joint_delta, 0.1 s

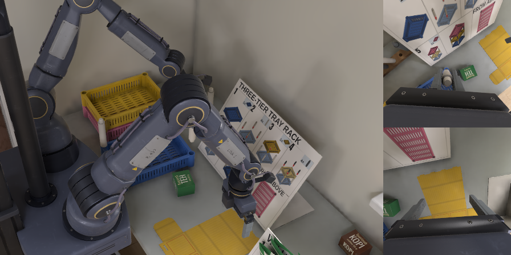R joints 0 33 -23 109 -12 34 -1, 418 -328 107, 0 0 -100, -15 -99 0, 110. L joints -19 38 7 102 -29 33 1, 491 -2 199, 25 -24 -94, -69 -72 0, 22. Torso joints 511. Base. Camera -212 -965 1238, 43 61 -67, 83 -55 4

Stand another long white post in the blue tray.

L493516487513489470514479 B500500500
